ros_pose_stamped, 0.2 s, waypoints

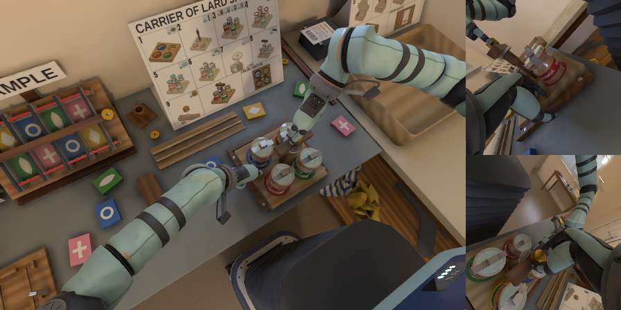R 395 -76 180, 0 -1 -100, -30 96 -1, 11, tips 12 23 104, 13 57 105, 5 37 56. L 391 35 32, 1 -22 -97, -2 97 -22, 22, tips 13 -15 104, 13 -64 105, 6 -36 62. Base. Camera 255 210 656, 33 -25 -91, -51 -86 6
right_pose: {position: {x: 0.3951, y: -0.0761, z: 0.1801}, orientation: {x: -0.150, y: 0.989, z: -0.006, w: 0.001}}
right_gripper: {position: 0.0114}
right_thumb: {thumb_x: 0.0123, thumb_y: 0.0230, thumb_z: 0.1044}
right_index: {index_x: 0.0131, index_y: 0.0569, index_z: 0.1051}
right_middle: {middle_x: 0.0054, middle_y: 0.0370, middle_z: 0.0556}
left_pose: {position: {x: 0.3906, y: 0.0350, z: 0.0318}, orientation: {x: -0.009, y: 0.994, z: -0.113, w: 0.004}}
left_gripper: {position: 0.0221}
left_thumb: {thumb_x: 0.0130, thumb_y: -0.0153, thumb_z: 0.1045}
left_index: {index_x: 0.0127, index_y: -0.0636, index_z: 0.1052}
left_middle: {middle_x: 0.0056, middle_y: -0.0364, middle_z: 0.0618}
base: {forward: 0.0000, left: 0.0000, turn_left: 0.000}

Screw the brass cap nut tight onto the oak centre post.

right_pose: {position: {x: 0.3952, y: -0.0763, z: 0.1799}, orientation: {x: 0.077, y: 0.997, z: -0.005, w: 0.003}}
right_gripper: {position: 0.0000}
right_thumb: {thumb_x: 0.0138, thumb_y: 0.0327, thumb_z: 0.1022}
right_index: {index_x: 0.0141, index_y: 0.0473, index_z: 0.1028}
right_middle: {middle_x: 0.0054, middle_y: 0.0370, middle_z: 0.0536}
left_pose: {position: {x: 0.3908, y: 0.0349, z: 0.0267}, orientation: {x: -0.008, y: 0.994, z: -0.106, w: 0.004}}
left_gripper: {position: 0.0219}
left_thumb: {thumb_x: 0.0131, thumb_y: -0.0153, thumb_z: 0.1045}
left_index: {index_x: 0.0125, index_y: -0.0641, index_z: 0.1055}
left_middle: {middle_x: 0.0056, middle_y: -0.0364, middle_z: 0.0615}
